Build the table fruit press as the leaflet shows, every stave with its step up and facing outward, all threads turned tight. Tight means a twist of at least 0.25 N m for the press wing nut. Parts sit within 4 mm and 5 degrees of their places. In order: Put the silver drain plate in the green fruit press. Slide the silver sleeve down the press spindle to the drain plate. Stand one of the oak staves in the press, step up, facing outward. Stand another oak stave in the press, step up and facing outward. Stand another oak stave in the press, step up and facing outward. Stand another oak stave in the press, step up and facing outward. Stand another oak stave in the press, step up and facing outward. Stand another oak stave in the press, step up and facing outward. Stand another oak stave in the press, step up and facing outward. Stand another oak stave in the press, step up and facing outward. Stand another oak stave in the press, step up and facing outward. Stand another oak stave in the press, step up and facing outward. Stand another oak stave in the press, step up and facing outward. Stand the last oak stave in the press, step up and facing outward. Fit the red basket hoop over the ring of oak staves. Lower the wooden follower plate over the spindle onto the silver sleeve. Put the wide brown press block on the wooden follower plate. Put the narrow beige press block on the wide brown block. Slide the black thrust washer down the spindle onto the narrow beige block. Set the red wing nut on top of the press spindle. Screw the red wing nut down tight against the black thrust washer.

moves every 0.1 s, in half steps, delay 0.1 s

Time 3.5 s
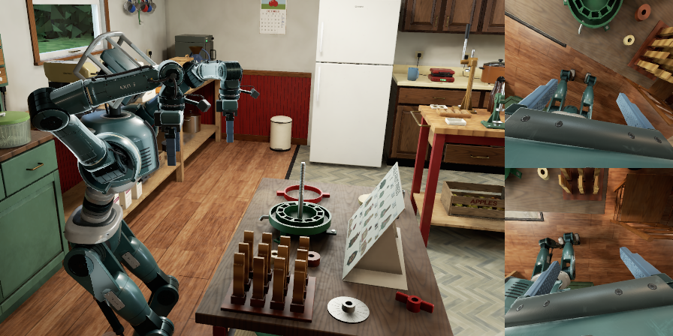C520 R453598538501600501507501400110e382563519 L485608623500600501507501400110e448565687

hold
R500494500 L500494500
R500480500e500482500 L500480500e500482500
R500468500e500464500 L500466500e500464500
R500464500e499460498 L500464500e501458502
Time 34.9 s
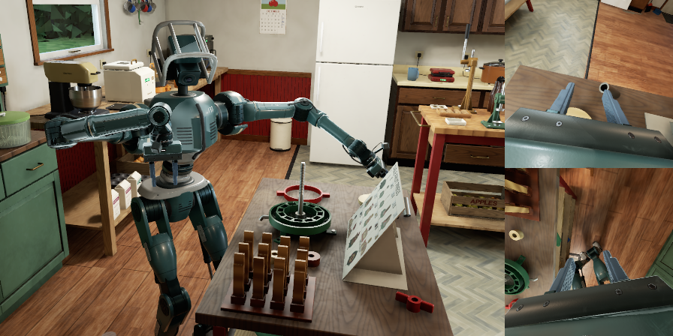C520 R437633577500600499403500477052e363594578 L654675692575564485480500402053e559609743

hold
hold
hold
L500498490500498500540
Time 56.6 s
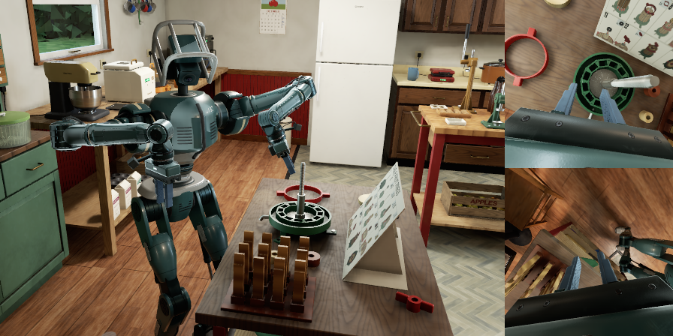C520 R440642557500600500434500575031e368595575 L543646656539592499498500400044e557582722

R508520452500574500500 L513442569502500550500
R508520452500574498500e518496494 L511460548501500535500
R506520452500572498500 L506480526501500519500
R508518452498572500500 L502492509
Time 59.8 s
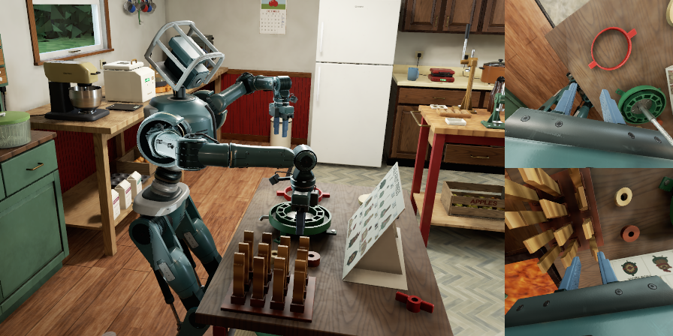C520 R540654546500600500521500598031e463596542 L534633722500600500558500419044e498590786

hold
hold
hold
hold
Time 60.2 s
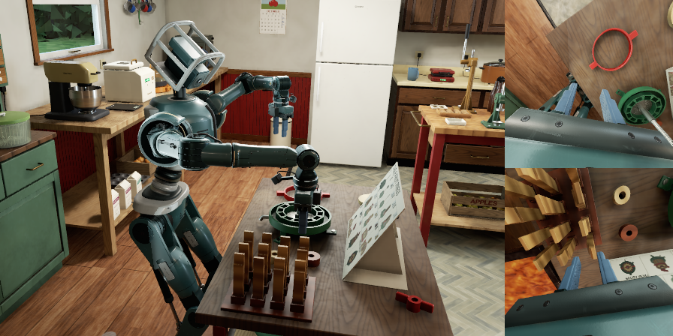C520 R541654546500600500520500598031e465596542 L534633722500600500559500419044e497590787

R502504500
R501510502
R503520505
R504528507498498500500
R504532507
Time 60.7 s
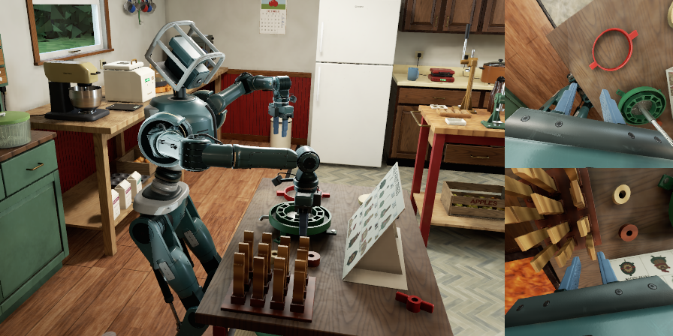C520 R541656547500600500520500598031e466597542 L534633722500600500559500419044e497590786

R503532505
R501534502
R502530500
R500522500
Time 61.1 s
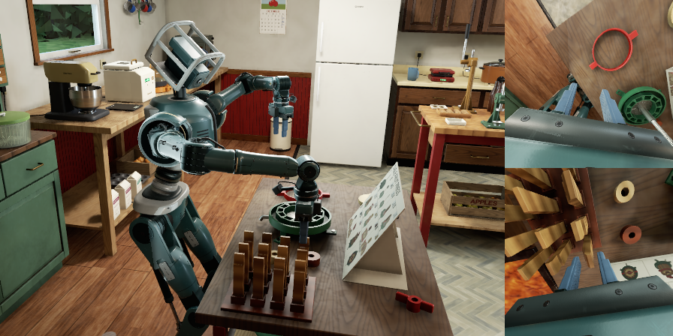C520 R542664548500600499519501598031e467599543 L534633722500600500559500419044e497590786

R500512500500500500468
hold
R500502500
hold
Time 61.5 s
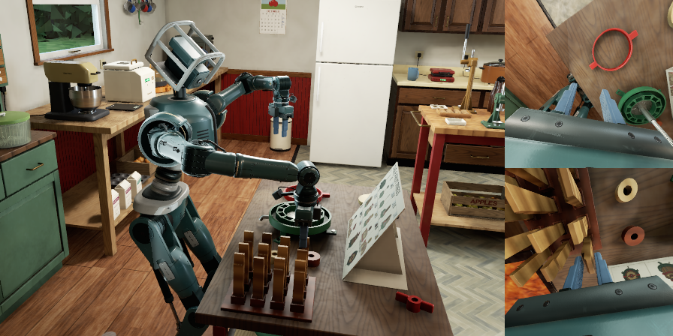C520 R542667548500600499519501598017e467601543 L534633722500600500559500419044e497590786

hold
hold
R500498500
R500486500
R500468500
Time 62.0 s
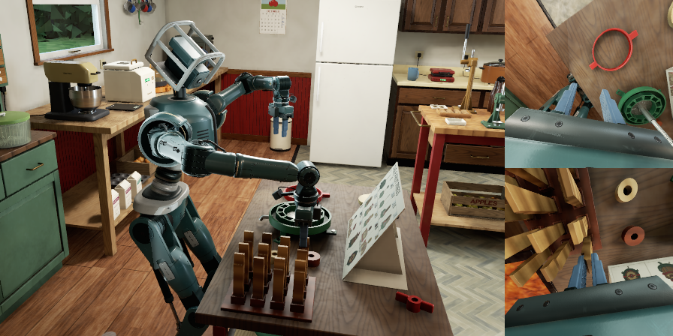C520 R542667548500600499519501598011e467601543 L534633722500600500559500419044e497590786

R501442502
R503424511500498500500
R510426535500492502500
R517442562500488506500
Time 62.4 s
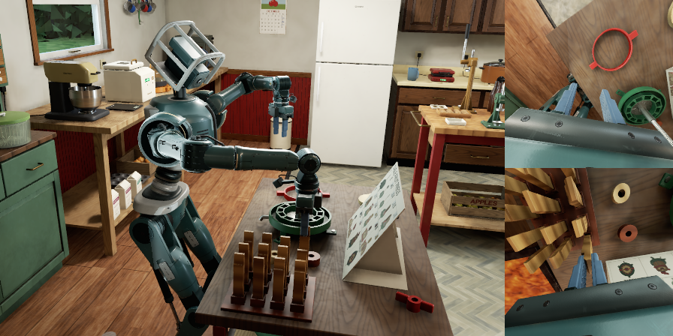C520 R542655549500600499519500598011e467597543 L534633722500600500559500419044e497590786

R525460589500482508500e549472535
R530474609502478509500e561472546
R532480617502476509500e565482553
R534482618500476508500e567488560
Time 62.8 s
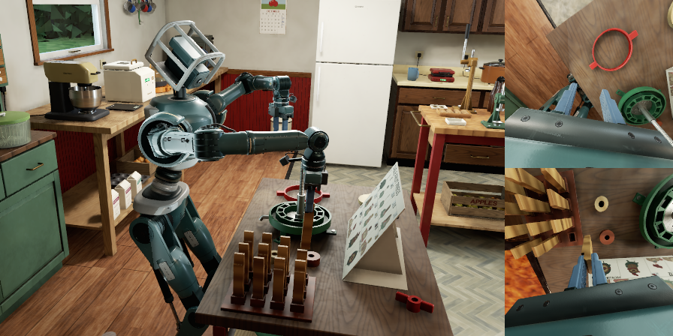C520 R547646567495600500506501600011e476591550 L534633722500600500559500419044e497590786

R534482618500476510500e567488570
R532482617500476510500
R533484615500476508500
R533488614498478508500
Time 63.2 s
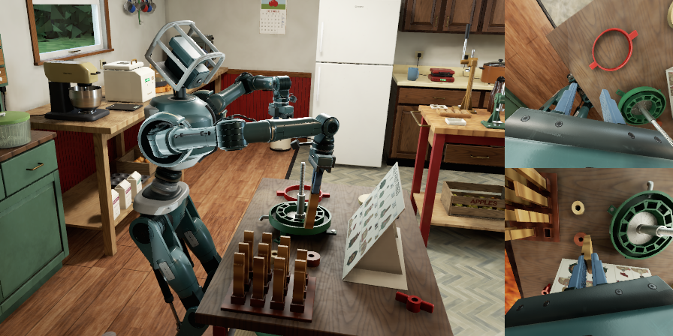C520 R554642593487599498487500599011e491588565 L534633722500600500559500419044e497590786

R530504602498480508500
R525522591499482506500
R519530563499486504500
R512526536500492502500
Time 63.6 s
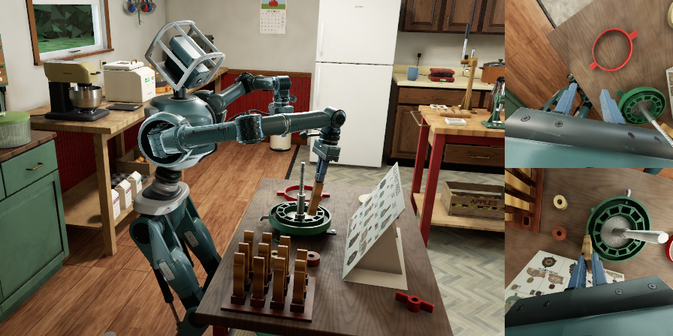C520 R561643616482598495472500596011e503590585 L534633722500600500559500419044e497590786

R504516516
R501506504
hold
hold
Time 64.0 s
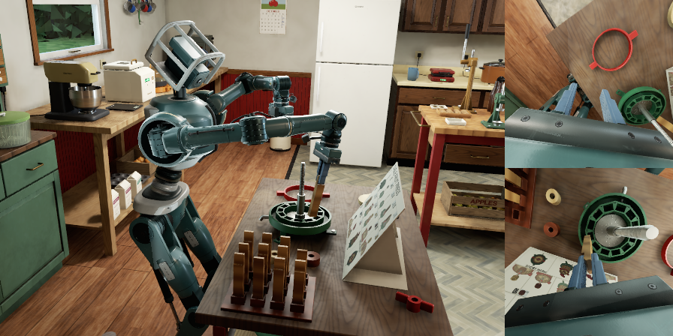C520 R562647621481598494468500595011e505592590 L534633722500600500559500419044e497590786

hold
R498502501
R493506502500498500500
R489512503
R486516505
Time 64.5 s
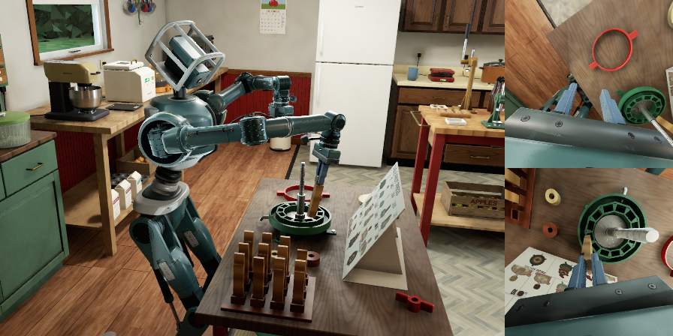C520 R561648621481598494467500595011e505592589 L534633722500600500559500419044e497590786

R488516505
R491516504
R497514503
R501510502
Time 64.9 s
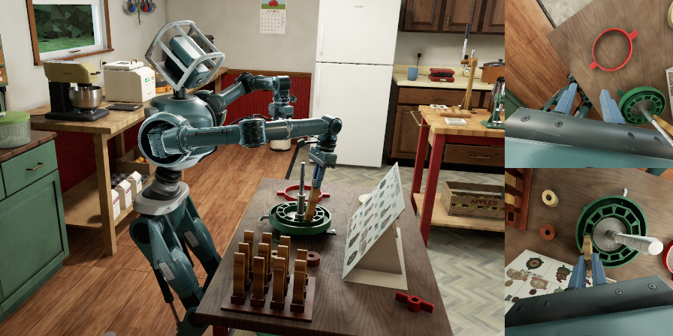C520 R559651622481598494467500595011e504593587 L534633722500600500559500419044e497590787

hold
R502504500501498496500
R499506498502498492500
R493508496505500489500
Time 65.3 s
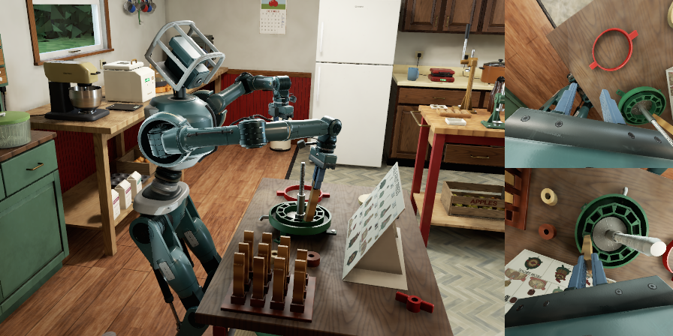C520 R559652622482598494467500594011e504594587 L534633722500600500559500419044e497590787

R487512495506500483500
R483514494506500483500
R481520493506500485500
R481524493505500489500
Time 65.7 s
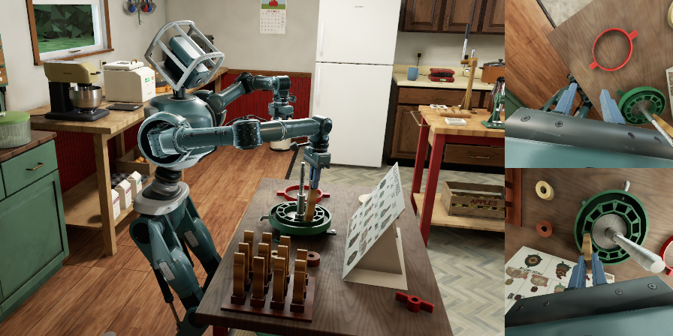C520 R556651621495600498467500594011e500592578 L534633722500600500559500419044e497590787

R483532494503500495500e486504474
R487540495502500499500
R491548496
R493554496
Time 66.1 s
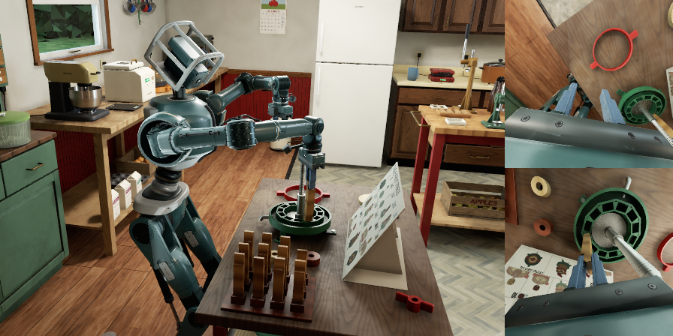C520 R554652621502600500467500594012e496591572 L534633723500600500559500419044e497590787

R494556499
R494560499
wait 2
R494554499
R494544499
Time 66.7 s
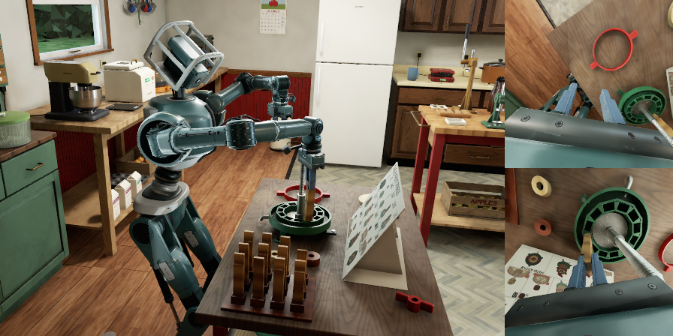C520 R554652621503600499467501594011e496591572 L533633723501600500559499419044e497590786

R494530499
R494512499
R496494499
R502480500500500506500
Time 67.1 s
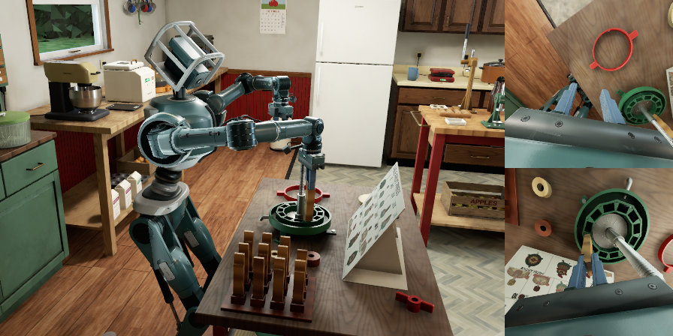C520 R554652620501600500467501594011e496591571 L534633722500600500559500419044e497590786

R514474501498500510500
R522482501492500515500
R527492501492500516500
R527496499494500517500
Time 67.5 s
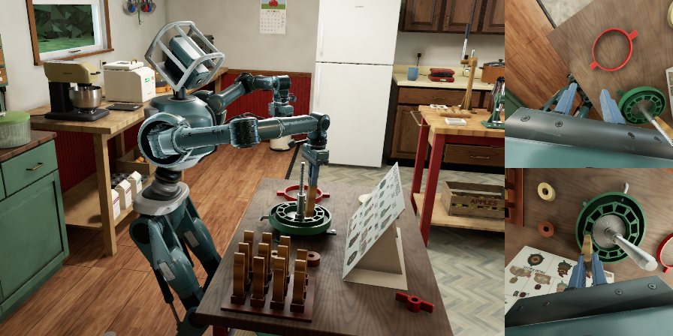C520 R556648620493600498467500594011e499590577 L534633722500600500559500419044e497590786

R521498499495500513500
R514498501496500509500
hold
hold
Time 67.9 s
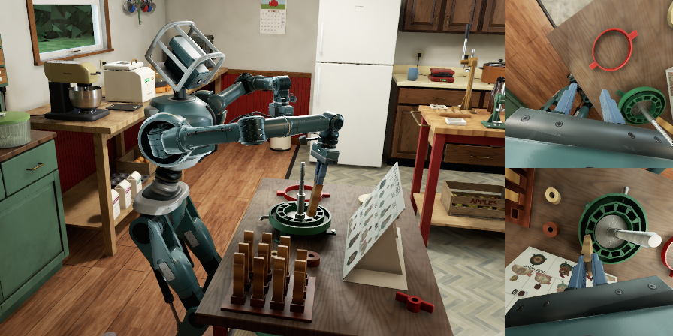C520 R561647621483598494467500594011e504592588 L534633722500600500559500419044e497590786

hold
R500500498
hold
hold
hold
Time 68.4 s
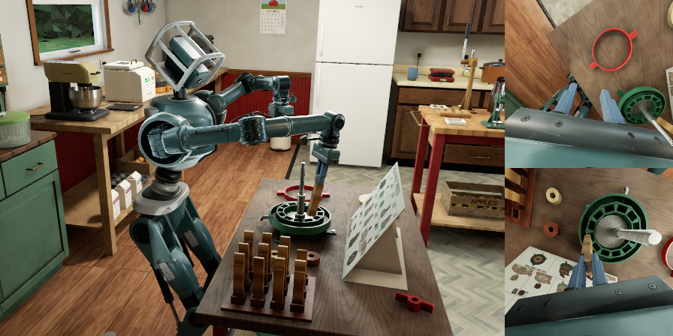C520 R561647620482598494467500594011e504592588 L534633722500600500559500419044e497590786

R498504501
R495508505
R492514506
R490518508500500498500
R490518506
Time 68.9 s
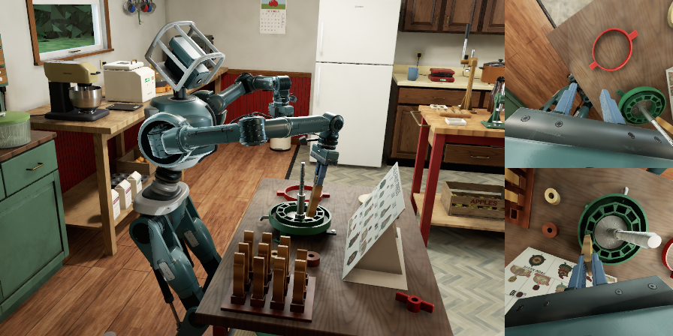C520 R560649621483598494467500594011e504592588 L534633722500600500559500419044e497590786

R493518502
R498514501
R501510502
R504506501
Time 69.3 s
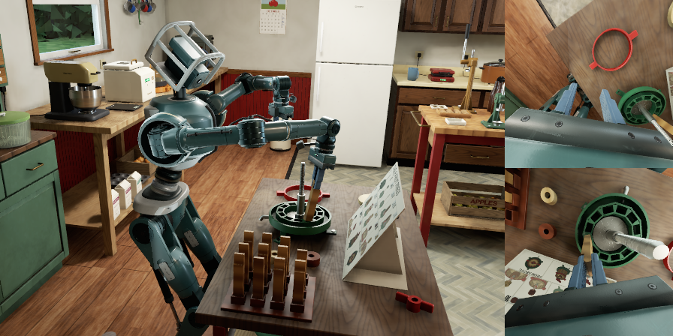C520 R559652622483598494467500594011e504594586 L534633722500600500559500419044e497590786

R502504500501500496500
R496506499502500492500
R491506496503500488500
R487504495506500485500
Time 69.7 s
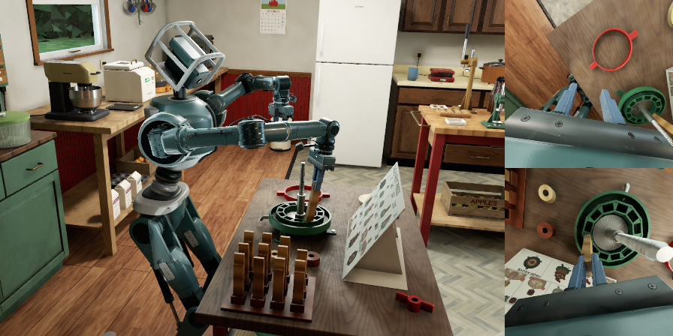C520 R559654622486599494467501594011e503594584 L534633722500600500559500419044e497590786

R485504494506500483500
R484508496506500485500
R486508497505500489500
R488510497504500493500
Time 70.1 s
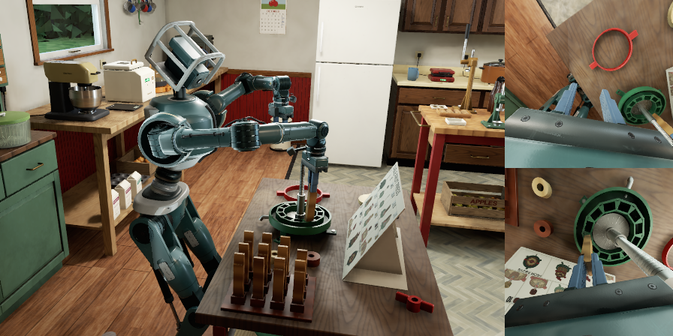C520 R556655621498600498467501594011e498593574 L534633722500600500559500419044e497590786

R490514498
R494518499500500498500
R496522499
R498518500
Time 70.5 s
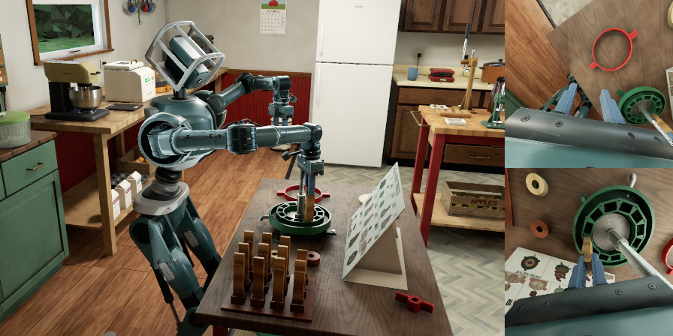C520 R554658620503600500467501594011e496594570 L534633722500600500559500419044e497590786

R498512500
hold
R498510500
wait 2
R500500500500500500500
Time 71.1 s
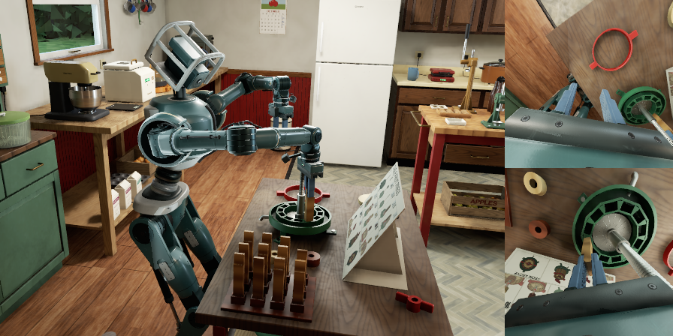C520 R554659620503600500467501595011e496594570 L534633722500600500559500419044e497590786

hold
hold
hold
R500500500500500500521
hold
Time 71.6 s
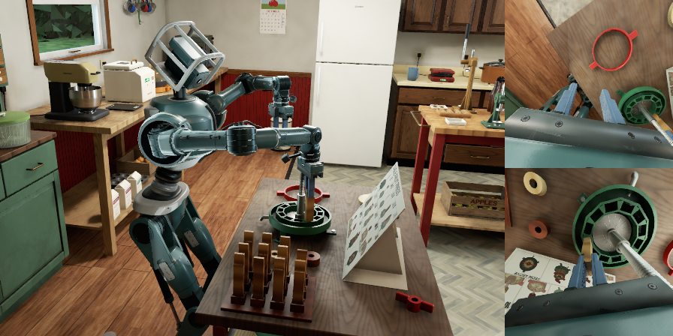C520 R554659620503600500467501595011e496594570 L534633722500600500559500419044e497590786

hold
hold
hold
hold
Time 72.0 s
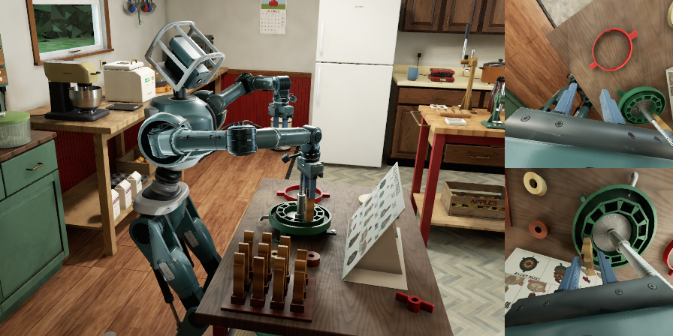C520 R554659620503600500467501595032e496594570 L534633722500600500559500419044e497590786

hold
R498494500
R496482499500500502500
R497462497
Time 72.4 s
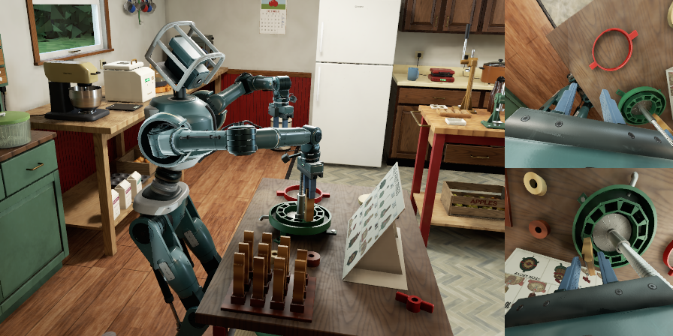C520 R554659620503600500467501595032e496594570 L534633722500600500559500419044e497590786

R493452486500502500500
R481456460500508500500
R467474434502512500500
R455492410501516502500
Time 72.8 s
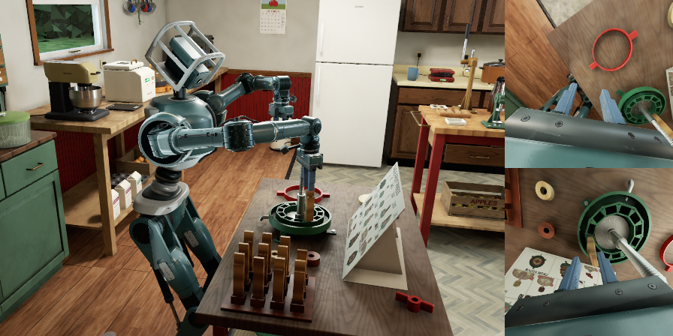C520 R552650616503600500470501595032e493590567 L534633722500600500559500419044e497590786

R446506394500518502500
R445512391500520502500
R445512391500520502500e419508436
R445512389500520502500
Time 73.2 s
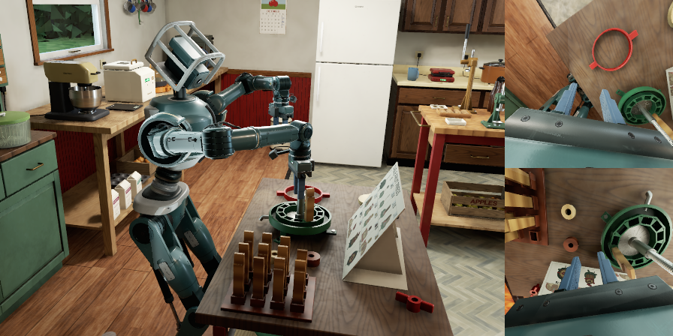C520 R541650595502600500483500599032e478592551 L534633722500600500559500419044e497590786

R443512389500520502500
R443512389500518502500
R445512389500518502500
R445514389502520500500
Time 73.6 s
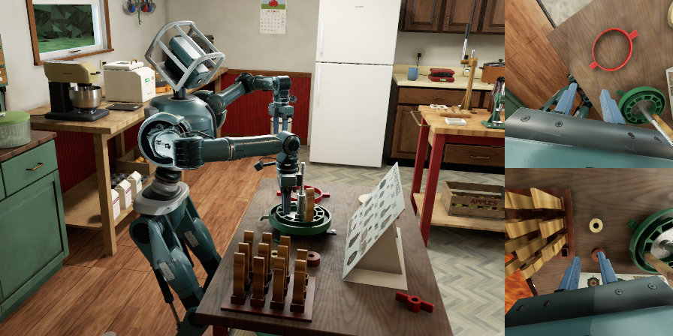C520 R529652570501600499497501600032e459596540 L534633722500600500559500419044e497590787

R445516391500520500500
R448516396500518502500
R456516411500516502500
R469512436500512502500
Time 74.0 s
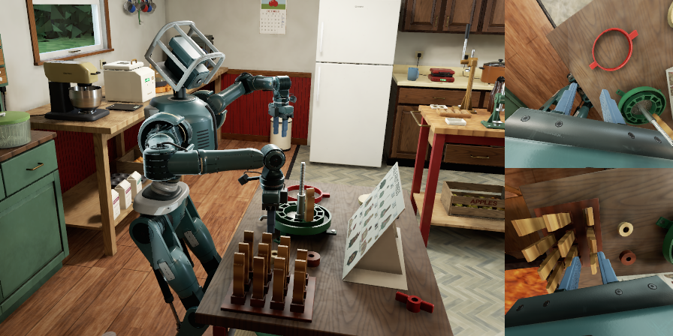C520 R517656546501600500512500599032e442601535 L534633722500600500559500419044e497590786

R481508460
R492502483498504500500
R497500497500502500500
R500500500
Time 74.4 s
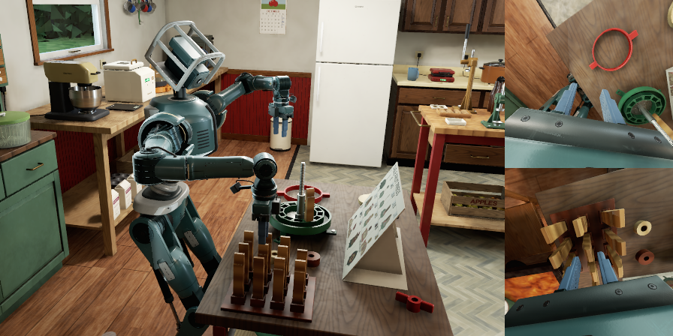C520 R512657537500600500518500598032e436604534 L534633722500600500559500419044e497590786

hold
hold
hold
R500504500
R502512500498500501500
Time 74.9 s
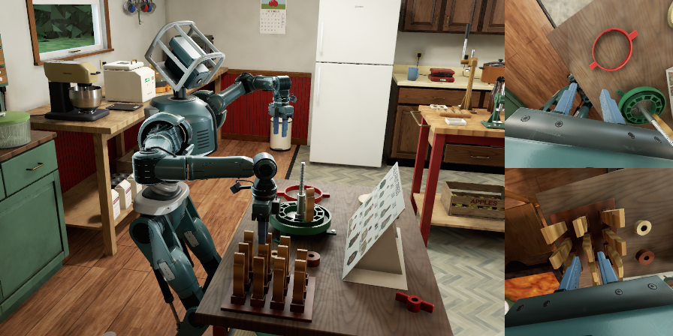C520 R512657537500600500518500598032e436604534 L534633722500600500559500419044e497590786

R502522500
R502528500
R502530499e504498501
R500530498
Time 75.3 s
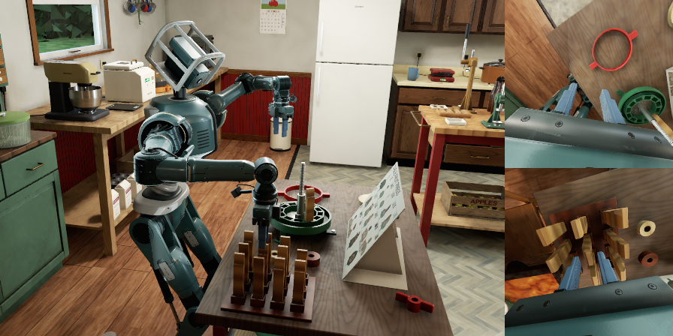C520 R512662537499600499518501598032e437604534 L534633722500600500559500419044e497590786

R500522500
R498514500500502500468
hold
R500500500500500500500
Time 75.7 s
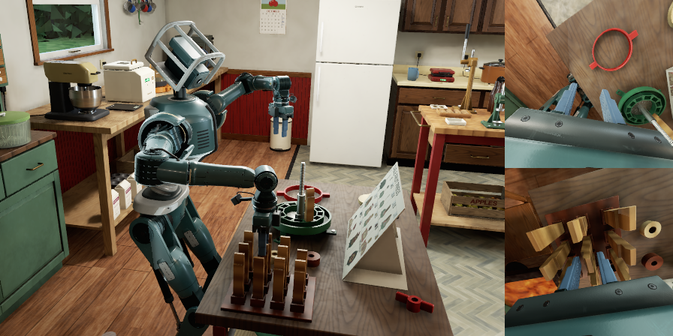C520 R512667536499600499519501598026e437604534 L534633722500600500559500419044e497590786

hold
hold
hold
R500498500
R500486500
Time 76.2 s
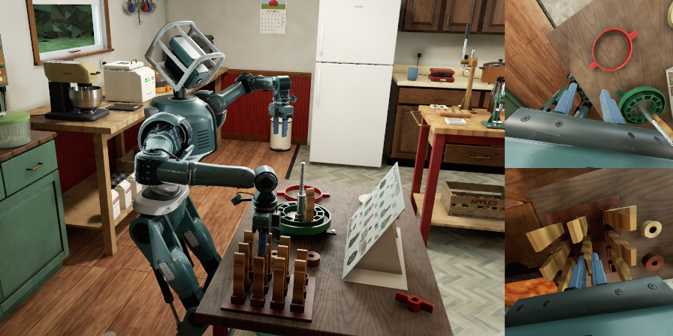C520 R512667536499600499519501598011e437604534 L534633722500600500559500419044e497590786

R502468500
R503442505500498500500
R507420512500496502500
R513404522500494502500
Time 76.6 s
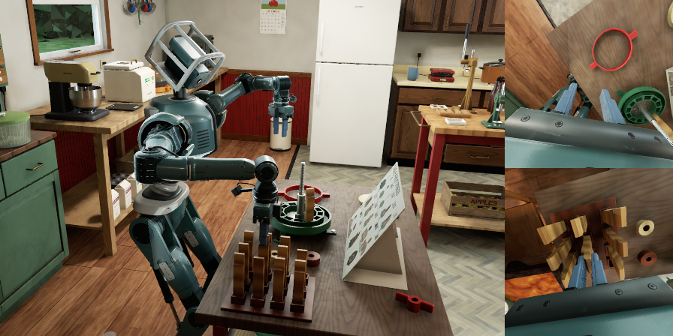C520 R513657537499600499518501598011e437603534 L534633722500600500559500419044e497590786

R517396531500492502500
R521394538501488502500e536456511
R525398541501486502500
R532416553499482504500
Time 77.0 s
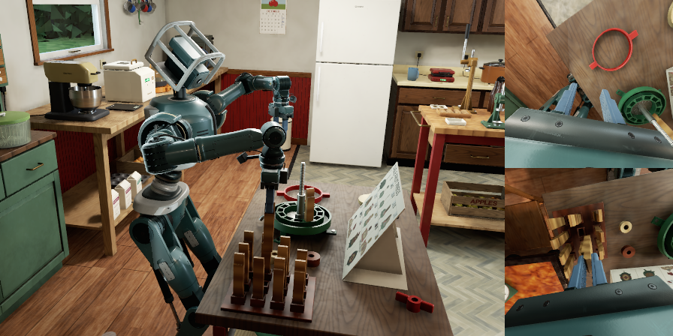C520 R517635544498600499510501599011e443596536 L534633722500600500559500419044e497590786

R539436567499478504500
R549460583501474504500
R555478592500472506500
R558488599499470506500
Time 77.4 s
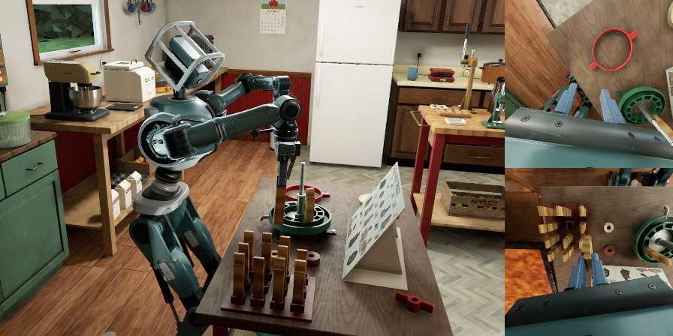C520 R526623560494600499493501600011e456588541 L534633722500600500559500419044e497590786

R560488600499468504500e579470553
R560488598499468506500e578472561
R560486598499468506500e579476569
R560488598499468504500e573470580
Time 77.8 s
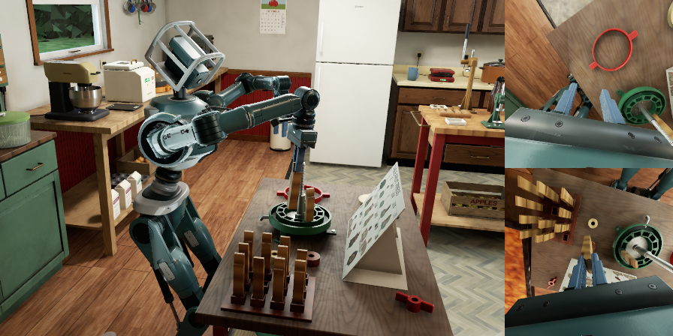C520 R539620582490599496469501595011e474581552 L534633722500600500559500419044e497590786

R558488597497470503500e566470589
R558486597497470503500e566480597
R560486596497468503500
R560488596497468503500
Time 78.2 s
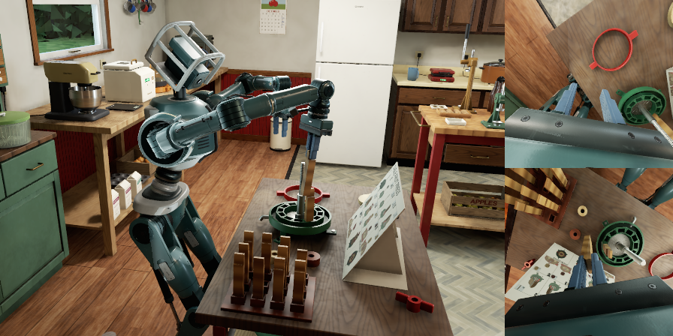C520 R552617603487599492447500585011e490576572 L534633722500600500559500419044e497590786

R559494595495470503500
R553508585495472503500
R547530574495476503500
R533562550498484501500
